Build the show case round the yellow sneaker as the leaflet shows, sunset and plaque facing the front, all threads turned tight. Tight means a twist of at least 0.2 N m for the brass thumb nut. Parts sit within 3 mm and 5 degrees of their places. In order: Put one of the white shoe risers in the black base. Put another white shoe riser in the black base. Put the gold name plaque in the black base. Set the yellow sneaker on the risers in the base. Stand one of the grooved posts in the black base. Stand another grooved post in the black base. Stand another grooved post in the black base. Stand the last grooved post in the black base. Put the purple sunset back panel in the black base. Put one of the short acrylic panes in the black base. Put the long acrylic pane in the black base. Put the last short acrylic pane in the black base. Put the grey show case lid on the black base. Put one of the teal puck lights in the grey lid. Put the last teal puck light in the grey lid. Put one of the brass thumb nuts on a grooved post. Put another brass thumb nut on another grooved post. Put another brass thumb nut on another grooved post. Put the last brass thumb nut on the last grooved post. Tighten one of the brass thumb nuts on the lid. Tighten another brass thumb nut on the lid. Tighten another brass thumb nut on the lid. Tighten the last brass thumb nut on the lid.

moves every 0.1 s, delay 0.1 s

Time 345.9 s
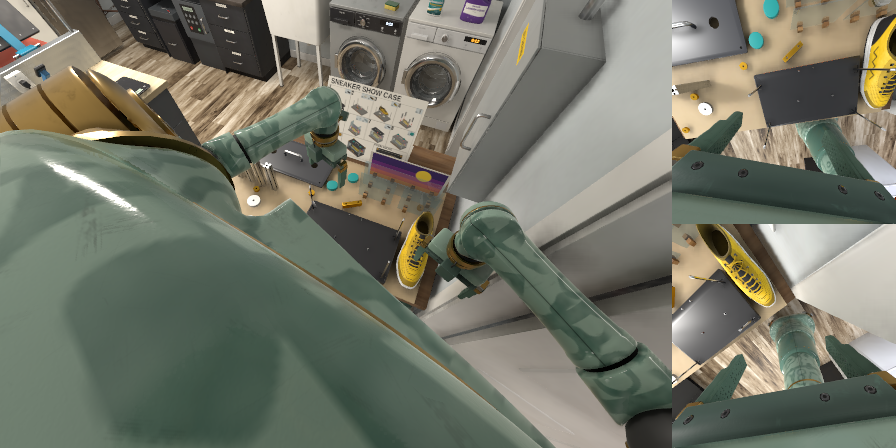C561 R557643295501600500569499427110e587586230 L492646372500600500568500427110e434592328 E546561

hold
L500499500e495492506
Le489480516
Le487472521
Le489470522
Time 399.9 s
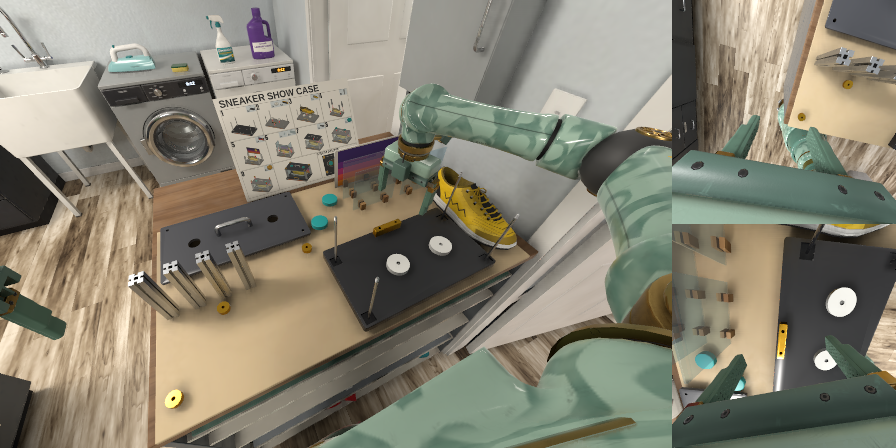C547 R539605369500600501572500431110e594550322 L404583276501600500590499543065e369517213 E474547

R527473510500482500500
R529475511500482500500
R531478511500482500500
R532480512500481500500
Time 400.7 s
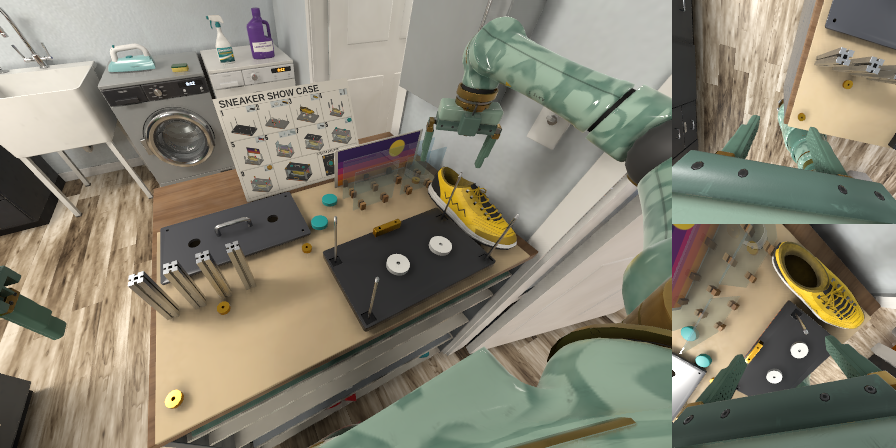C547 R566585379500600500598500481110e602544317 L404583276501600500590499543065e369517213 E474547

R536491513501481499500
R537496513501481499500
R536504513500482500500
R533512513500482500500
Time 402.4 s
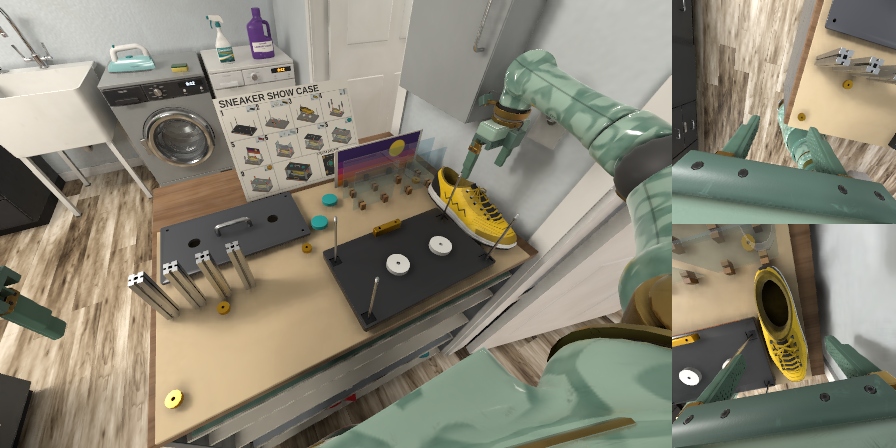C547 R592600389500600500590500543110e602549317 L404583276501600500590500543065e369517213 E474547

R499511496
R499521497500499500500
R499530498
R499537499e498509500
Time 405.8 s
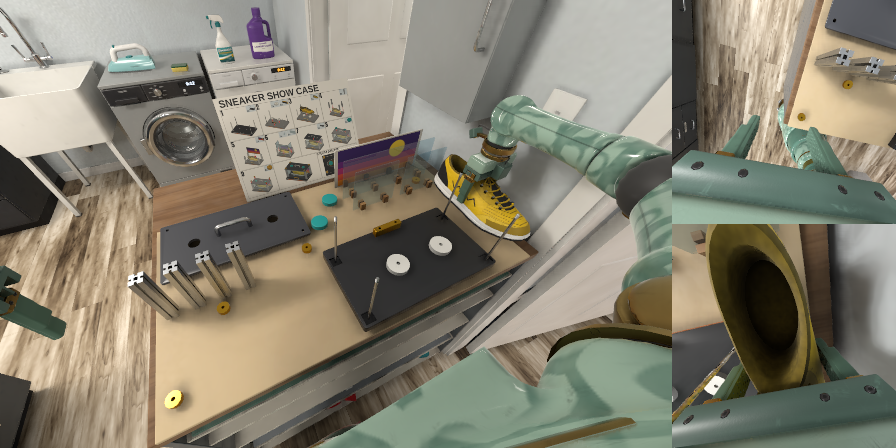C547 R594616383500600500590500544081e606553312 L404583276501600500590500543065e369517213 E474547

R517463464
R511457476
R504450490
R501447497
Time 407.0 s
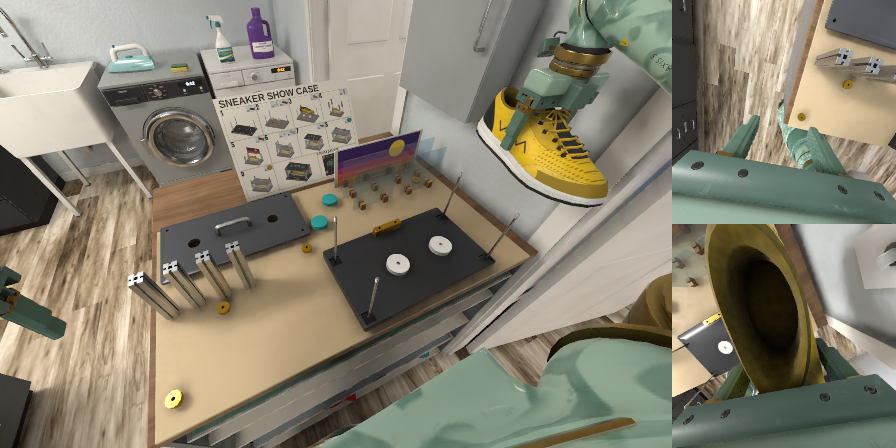C547 R588567363500600501599500512081e616539302 L404583276500600500590500543065e369517213 E474547

R464498482499518501500
R464501482499518501500
R464503482500518500500
R465508482500518500500
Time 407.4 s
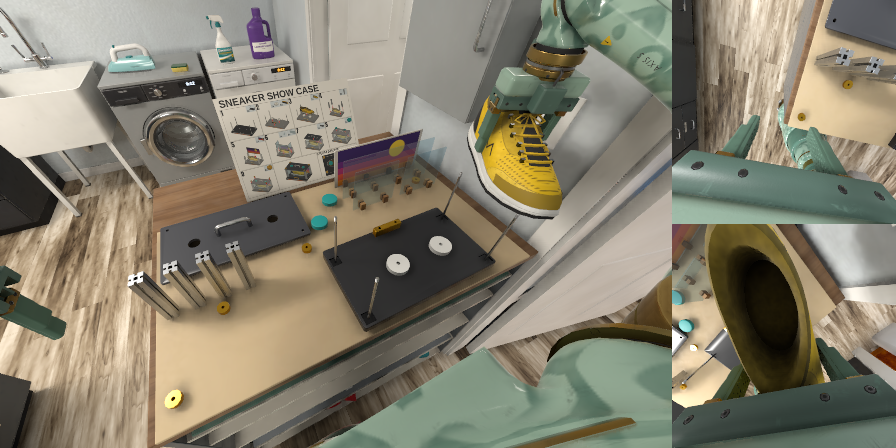C547 R572567356500600500599500484081e614539304 L404583276500600500590500543065e369517213 E474547

R467513483499518501500
R469519484499518501500
R471525485499518501500
R476530488499518501500
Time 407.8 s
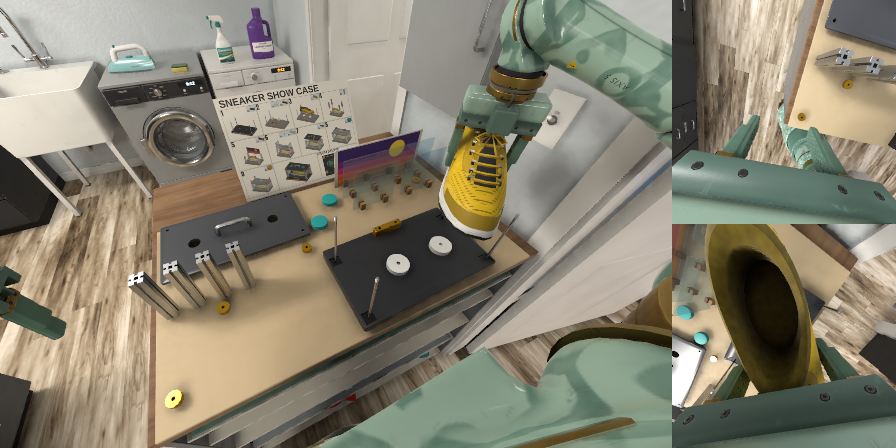C547 R559574349501600500591500458081e613541306 L404583276500600500590500543065e369517213 E474547

R480533490499519501500
R484535491500518500500
R487537493500518500500
R490539494500518501500
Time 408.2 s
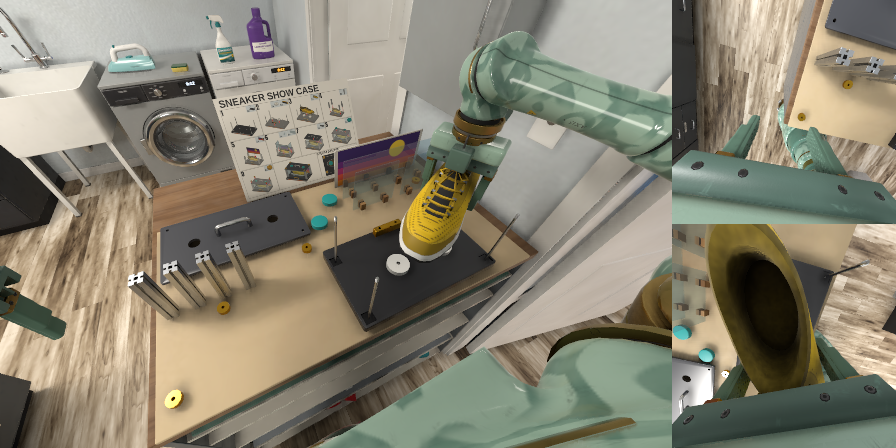C547 R551587346501600500578500437081e612544307 L404583276500600500590500543065e369517213 E474547

R493539496500518501500
R495537497499517501500
R496534497499516501500
R497529498500513500500
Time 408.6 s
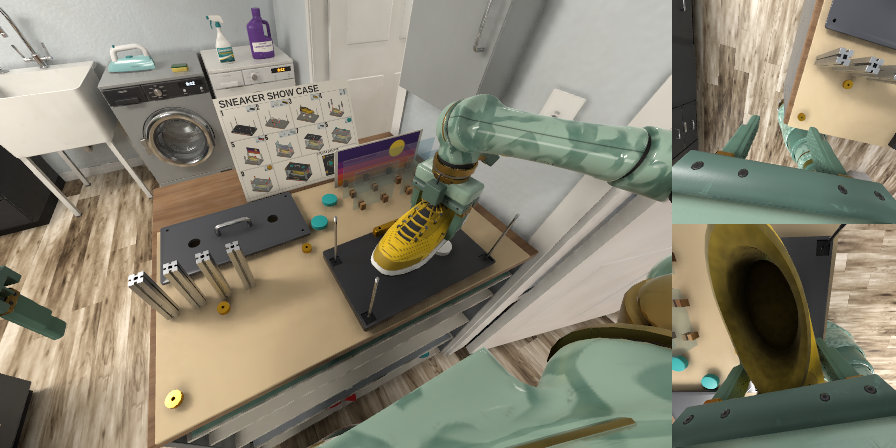C547 R548604344500600500558500418081e611548308 L404583276500600500590500543065e369517213 E474547

R499523499500510500500
R500516499500507501500
R500510499500504501500
R500505500
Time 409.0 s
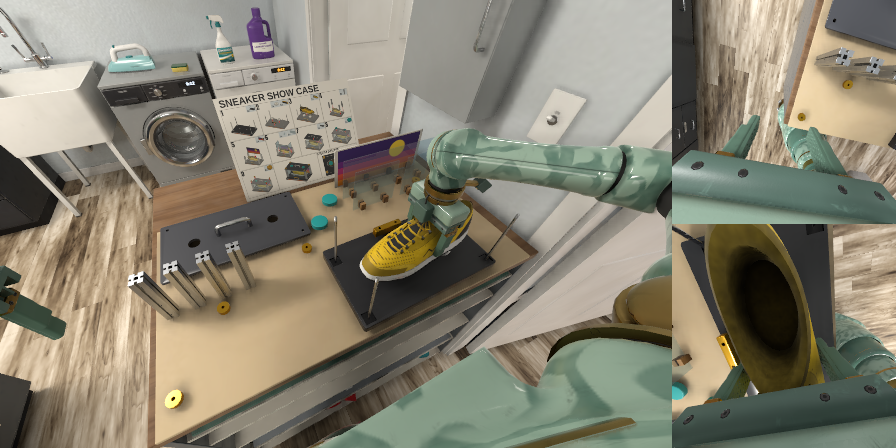C547 R548615344500600500544500410081e610551308 L404583276501600500590500543065e369517213 E474547

hold
hold
R500499499
hold
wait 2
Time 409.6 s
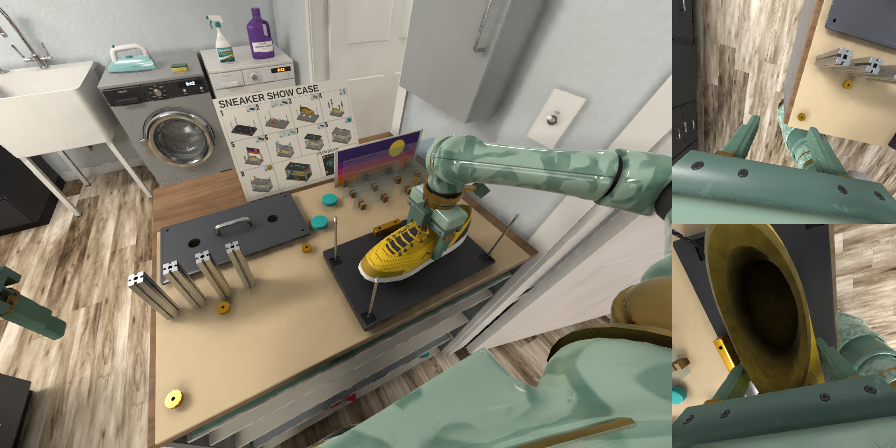C547 R548617344500600500543500410081e610551308 L404583276500600500590500543065e369517213 E474547

hold
hold
R500499500
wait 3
R500500500
R500502500
R501504501501500499500
R501504501
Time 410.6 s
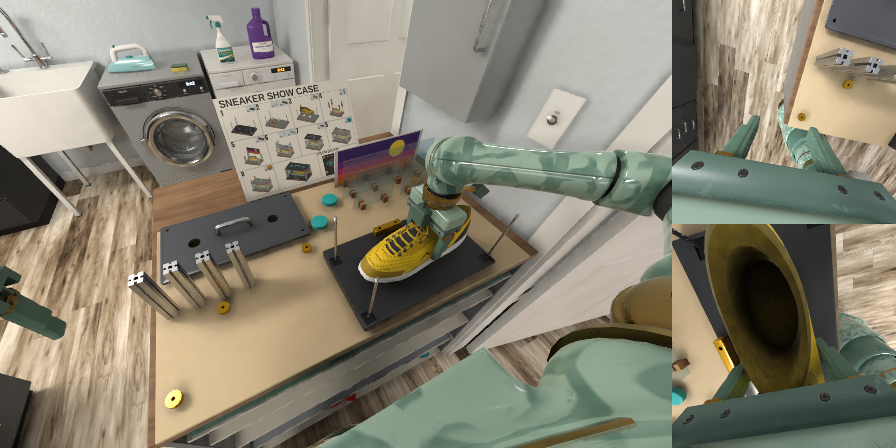C547 R548618344500600500543500410081e610552308 L404583276500600500590500543065e369517213 E474547

R501504500
R500504500
R500504499
R500504499
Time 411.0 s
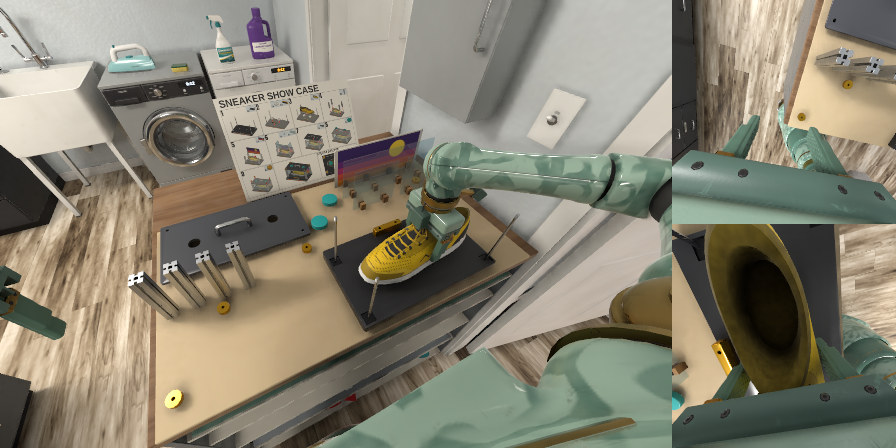C547 R548620345501600501543500410081e609553309 L404583276500600500590500543065e369517213 E474547

R500502499
R500500500
hold
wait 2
R500499499500500500521
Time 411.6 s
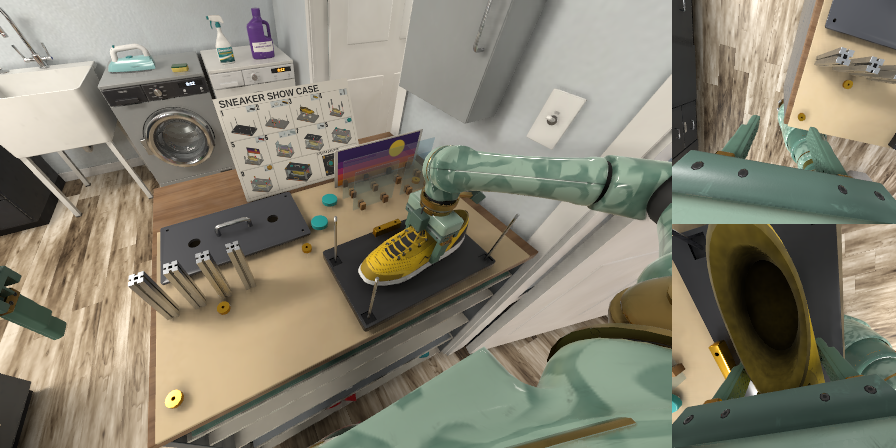C547 R548622345501600501543500410081e609553309 L404583276501600500590500543065e369517213 E474547

hold
hold
hold
R500499500
R500495500
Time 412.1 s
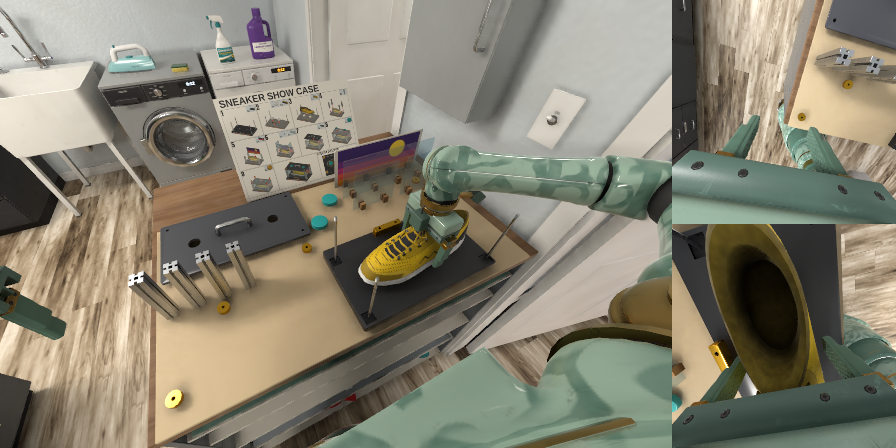C547 R548621345501600501543500410102e609553309 L404583276501600500590500543065e369517213 E474547

R500488500
R501476500
R501466500
R500456500
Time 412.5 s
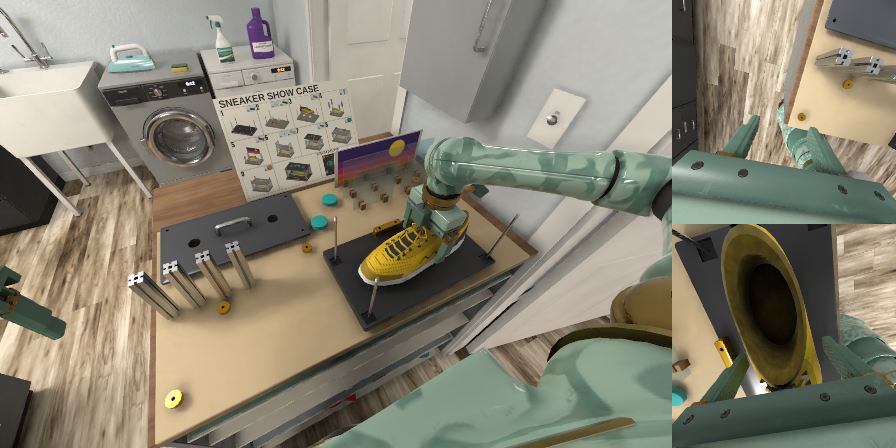C547 R548616345501600501543500410102e610551308 L404583276501600500590500543065e369517213 E474547

R499451499500499500500
R495453499500495499500
R487459498500490499460e490490512
R474471496500485500460
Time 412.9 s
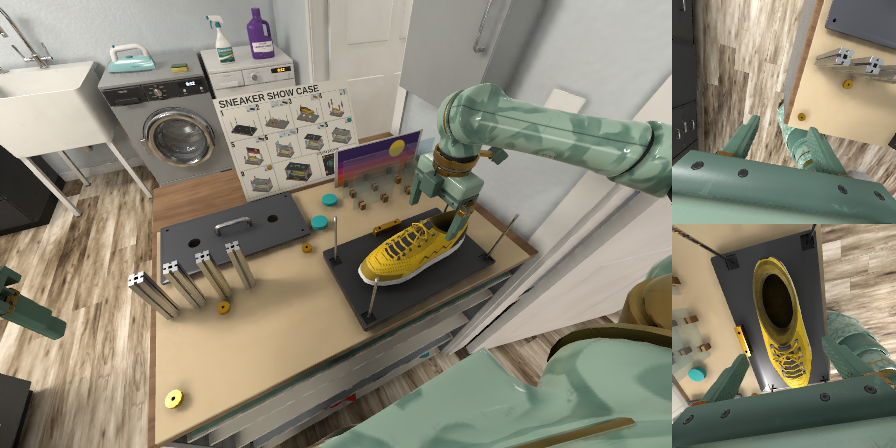C547 R546594345501600501548501412097e609545311 L404583276500600500590500543065e369517214 E474547

R463483494499482500462
R459493494499482500500
R457497494500482500500
R456500493500482500500e464501524
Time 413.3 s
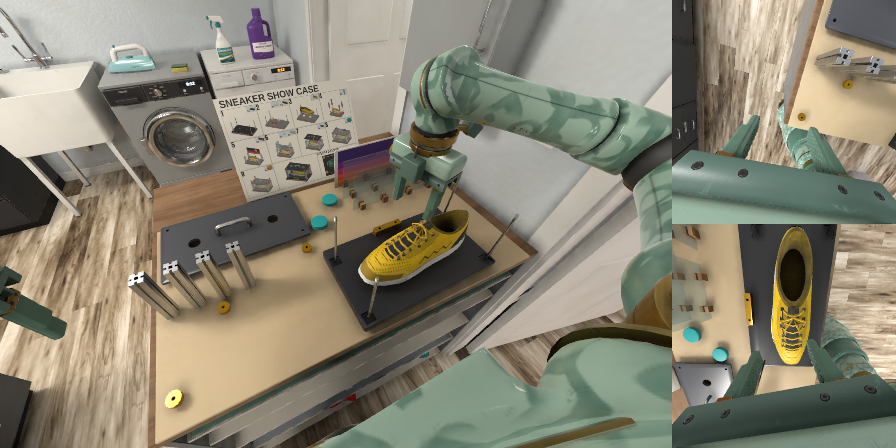C547 R533587343501600501566500425062e600546319 L404583276500600500590500543065e369517213 E474547

R456501493500482500500e465500521
R457501493500482501500
R457501493500482501500
R457501493500482501500
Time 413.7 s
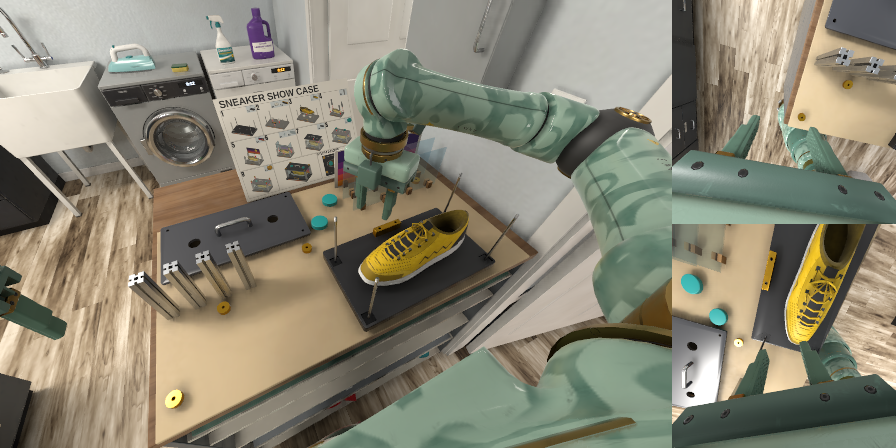C547 R513588340501600501584500446044e583546328 L404583276500600500590500543065e369517214 E474547

R457501494500482501500
R457501494500481501500e457508509
R457501493500482500500e456510506
R456501493500482500500
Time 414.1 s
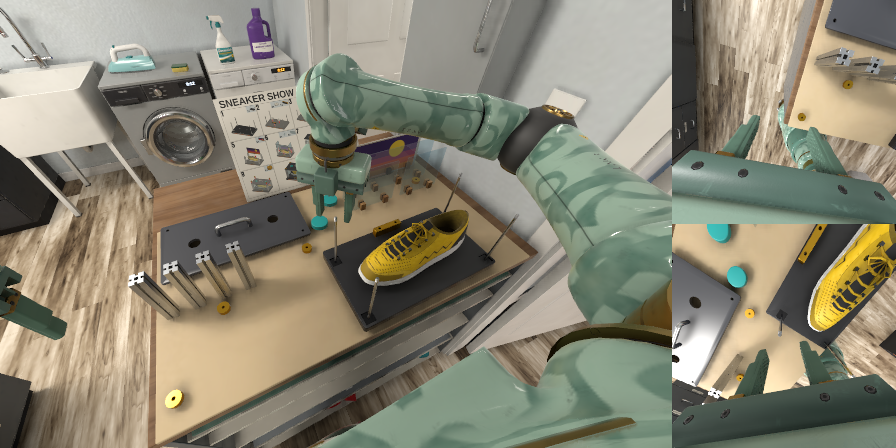C547 R492588337500600500597500475044e560549334 L404583276500600500590500543065e369517213 E474547

R456501493500482501500
R457501493500482501500
R458501494500482501500
R457501494500482501500e456509492
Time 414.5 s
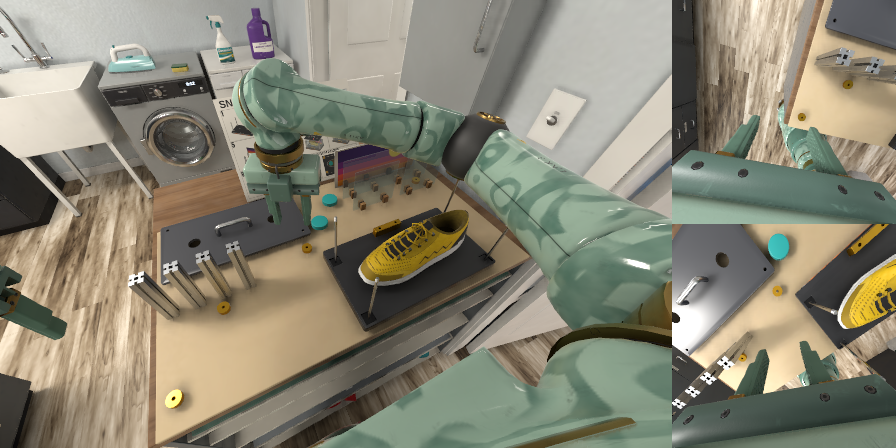C547 R475589334501600500600499499044e546551334 L404583276500600500590500543065e369517214 E474547

R457502494501482501500e456511489
R459504494501483501500e459509487
R464505495500485501500e464509485
R472509496500487501500
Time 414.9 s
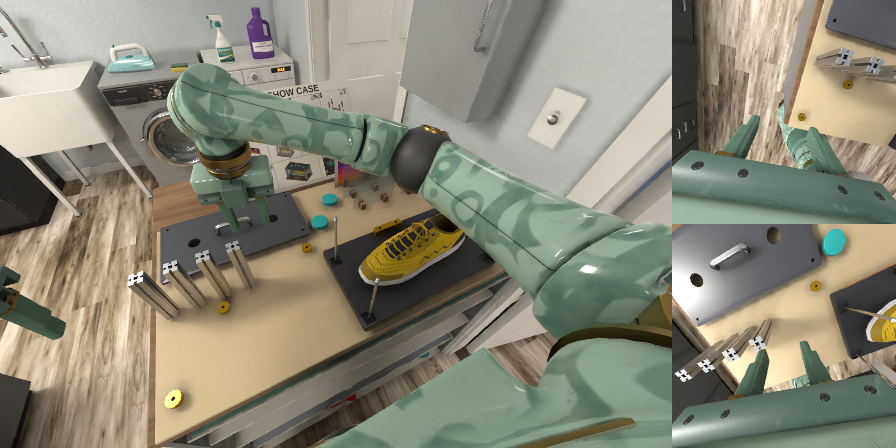C547 R457590331501600500597499526044e527554330 L404583276500600500590500543065e369517213 E474547

R480513497501489501500
R490512499501493501500
R497510500
R500506500500499500500
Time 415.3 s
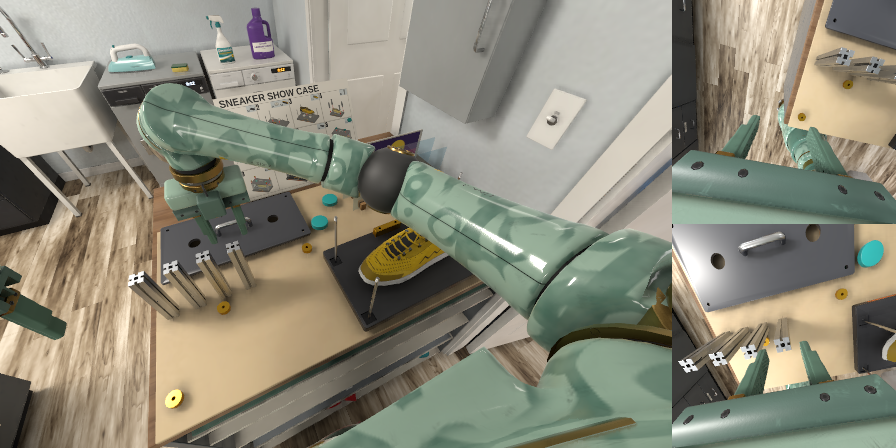C547 R447595330500600500591500541044e517558325 L404583276501600500590500543065e369517213 E474547

R500503500
hold
hold
hold
